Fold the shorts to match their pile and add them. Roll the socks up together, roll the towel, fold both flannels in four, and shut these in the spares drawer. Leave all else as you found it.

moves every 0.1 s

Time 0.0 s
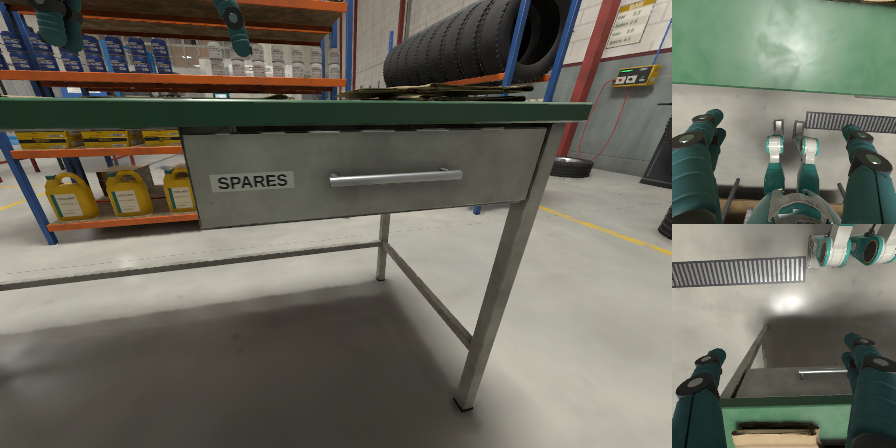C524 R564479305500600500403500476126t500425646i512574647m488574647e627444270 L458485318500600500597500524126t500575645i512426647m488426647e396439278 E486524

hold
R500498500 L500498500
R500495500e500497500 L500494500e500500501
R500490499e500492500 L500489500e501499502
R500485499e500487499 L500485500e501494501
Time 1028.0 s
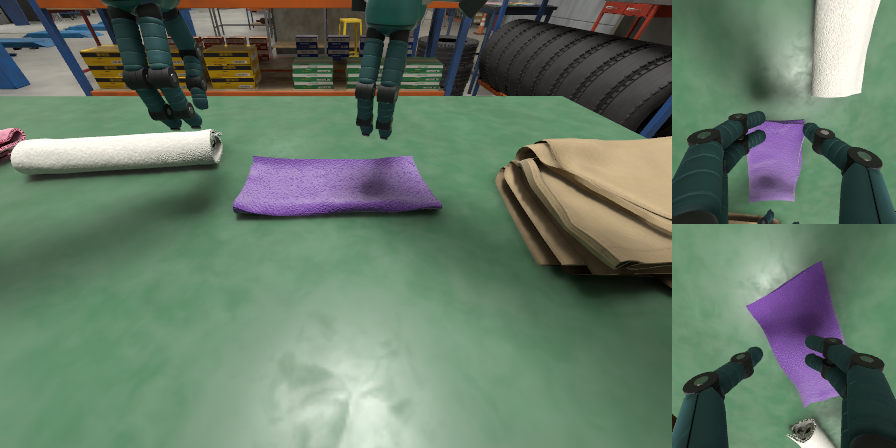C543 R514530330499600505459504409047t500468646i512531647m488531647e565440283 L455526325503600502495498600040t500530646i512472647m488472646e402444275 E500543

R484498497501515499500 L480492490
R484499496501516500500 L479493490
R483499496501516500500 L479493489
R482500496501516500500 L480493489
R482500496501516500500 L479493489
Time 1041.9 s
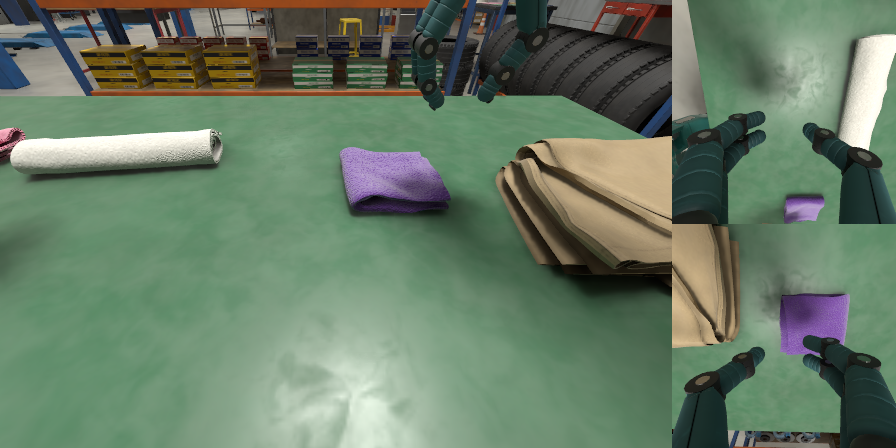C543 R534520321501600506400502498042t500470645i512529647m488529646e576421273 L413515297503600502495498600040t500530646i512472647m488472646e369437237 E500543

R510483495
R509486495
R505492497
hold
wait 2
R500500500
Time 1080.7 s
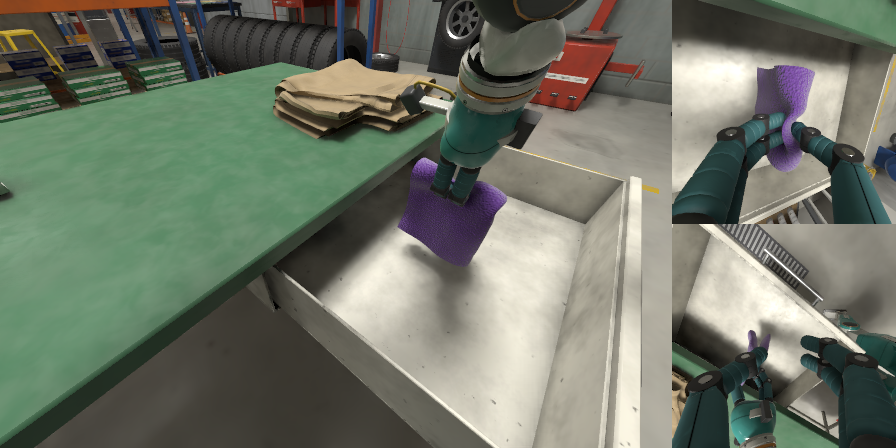C543 R575517289495599510497510401036t500473645i512526647m488526647e633473235 L541551318522590537560457567004t500515646i512494647m488495646e464460283 E500543

L503520504503500497500
L502518502503500498500
L500517498502500498500
L494516493
L490513489
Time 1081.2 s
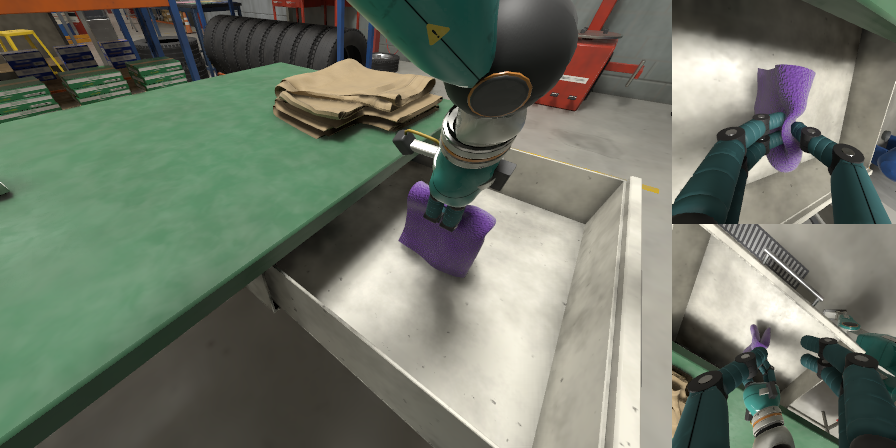C543 R575517289495599510497510401036t500473645i512526647m488526647e633473235 L540561317526588541558452566004t500516646i512494647m488495646e465468283 E500543

L488512487
L488513486
L488513486499500501500e496503501
L489513488498500502500
L490513489498500502500
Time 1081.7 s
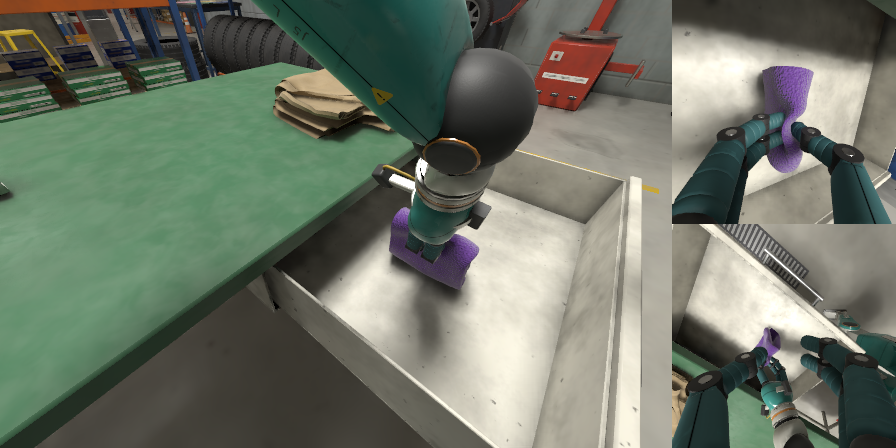C543 R575517289495599510497510401036t500473645i512526647m488526647e633472235 L534568310525588540559454566004t500515646i512494647m488495646e461470283 E500543

L490513488498500502500
L490512489498500502500
L491512490498500502500
L492513490498500502500
L492513490497500502500
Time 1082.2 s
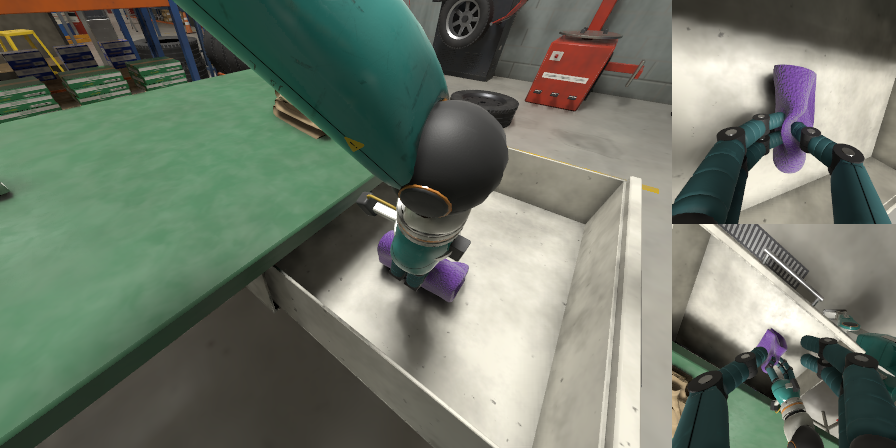C543 R575517289495599510497510401036t500473645i512526647m488526647e633473235 L529575304521591536560459568003t500515646i512494647m488495646e459474283 E500543

L492512490497500503500
L492512491497500503500
L493512492496500503500
L493512493496500503500e503503498
L494511493497500503500
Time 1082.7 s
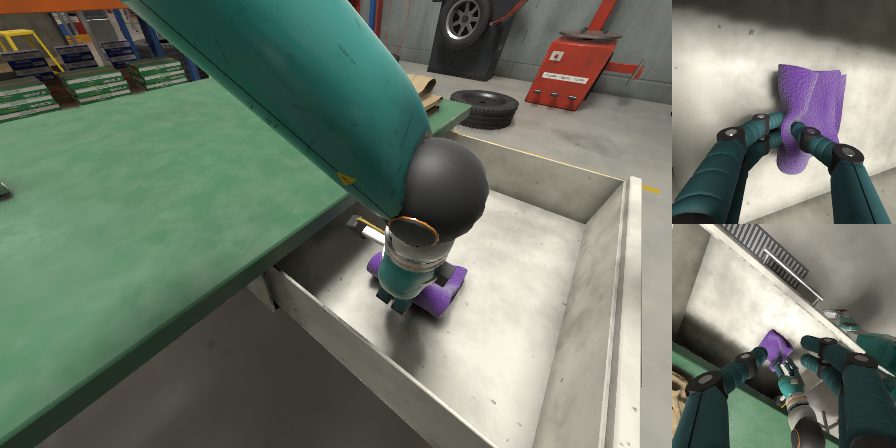C543 R575517289495599510497510401036t500473645i512526647m488526647e633473235 L524582299516594530563467571003t500515646i512494647m488495647e460477283 E500543

L495510493498500502500
L495511493497500502500
L495509494497500502500
L497505497
L499502499
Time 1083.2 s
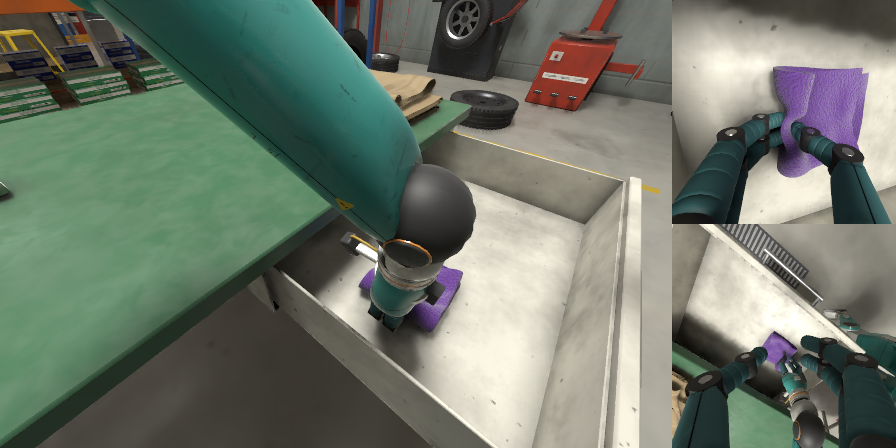C543 R575517289495599510497510401036t500473645i512526647m488526647e633473235 L522587296513596526563472572003t500515646i512494647m488495647e460480282 E500543

hold
hold
L501500502499500502500t500474487m500518491
L502500503497500503500t500482491i500511493m500510494
L502501503496500504500t500498497i500495498m500494499
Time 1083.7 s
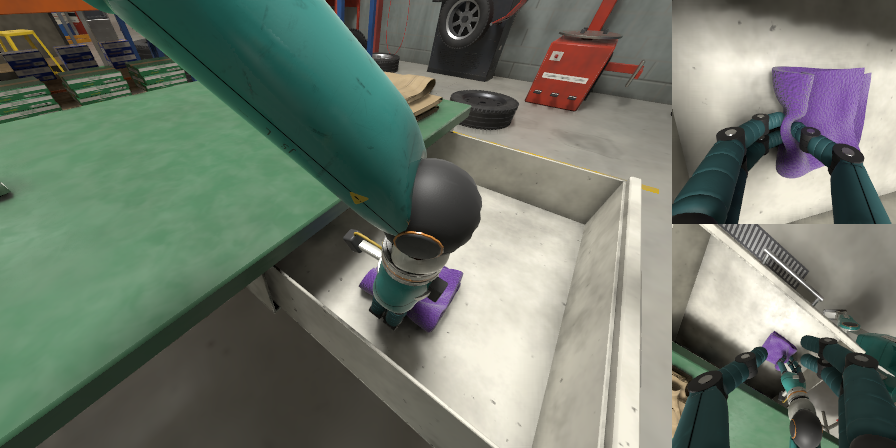C543 R575517289495599510497510401036t500473645i512526647m488526647e633473235 L522587297510597523564476573004t500515646i512493647m488493647e461480281 E500543

L501501501495500504500t500509499i500484499m500483500
L500501500495500504500t500511500i500483500m500483500
L499500499495500505500t500512501i500484500m500484500
L499500499495500505500t500509501i500493500m500493500
L498501498495500505500t500506500i500498500m500498500
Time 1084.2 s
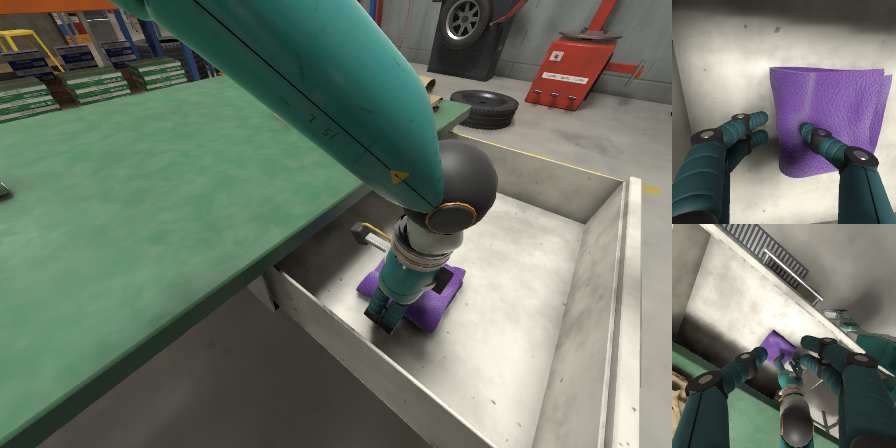C543 R575517289495599510497510401036t500473645i512526647m488526647e633473235 L522588296501599514566489575035t500527645i512475646m488475647e464481280 E500543

L498501498495500504500t500504500i500501500m500501500
L498500498495500504500
L498500497496500503500t500500501i500501500
L498500497497500503500t500498500
L497500497497500503500t500497500
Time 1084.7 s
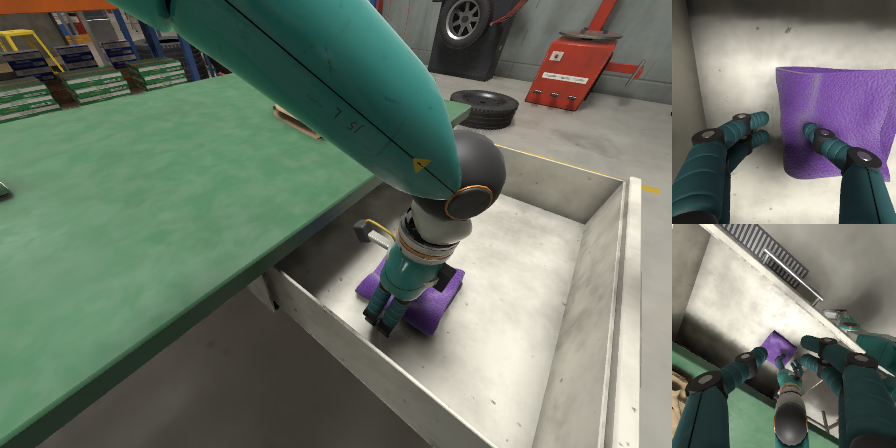C543 R575517289495599510497510401036t500473645i512526647m488526647e633473235 L520587295495600506566499575036t500529646i512476647m488476647e466483279 E500543

L497500497496500503500t500496500
L497500497496500503500
L498500497497500503500t500497500
L499500498498500502500t500497500
hold
